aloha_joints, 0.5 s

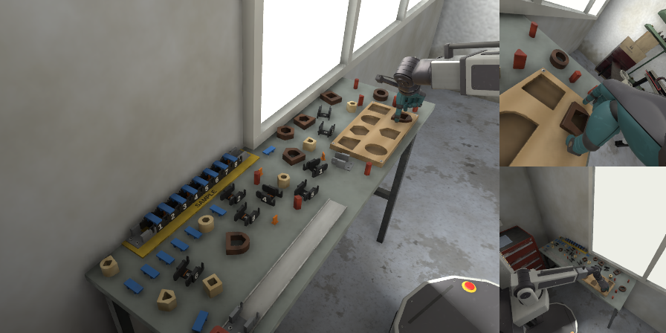R joints 3 69 71 -41 -61 87, 611 -131 36, 0 -1 -100, 31 -95 1, 41, tips 15 6 122, 15 89 122, 7 34 81, -8 30 71, -18 30 63. Torso joints 689. Base. Camera -68 1010 761, 63 -46 -62, -59 -81 0
[0.055, 1.201, 0.071, -0.710, -1.060, 1.514, 0.44, 0.015, 0.006, 0.122, 0.015, 0.089, 0.122, 0.007, 0.034, 0.081, -0.008, 0.030, 0.071, -0.018, 0.030, 0.063, 0.689, 0.000, 0.000, 0.000]

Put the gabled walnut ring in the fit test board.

[-0.049, 1.284, 0.066, -0.689, -1.209, 1.569, 0.47, 0.014, 0.005, 0.121, 0.015, 0.090, 0.122, 0.006, 0.036, 0.087, -0.009, 0.032, 0.078, -0.018, 0.033, 0.071, 0.689, 0.000, 0.000, 0.000]
